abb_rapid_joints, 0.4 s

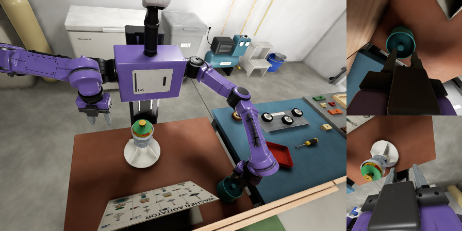R joints 154 67 58 127 -13 -122 110, 350 -242 329, 0 1 -100, -22 -98 -1, 46. L joints 87 35 94 57 -56 -112 -2, 644 287 142, -1 -1 -100, -87 -49 1, 41. Torso joints 657. Base. Camera 761 -153 829, -59 29 -75, 28 95 15
T_ROB_R: MoveAbsJ [153.6,66.9,57.8,126.9,-13.4,-121.8,110.4], vmax, fine, tool0;
T_ROB_R: g_MoveTo 46.3;
T_ROB_L: MoveAbsJ [87.5,34.7,94.5,57.0,-56.5,-111.9,-2.2], vmax, fine, tool0;
T_ROB_L: g_MoveTo 40.8;
Set_torso [657.2];
Set_base [0.0,0.0,0.0];

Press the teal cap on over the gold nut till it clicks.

T_ROB_R: MoveAbsJ [156.1,82.9,57.7,121.8,-2.1,-151.6,99.3], vmax, fine, tool0;
T_ROB_L: MoveAbsJ [86.0,33.2,94.6,53.2,-59.2,-109.2,-5.5], vmax, fine, tool0;
Set_base [0.1,0.0,0.0];
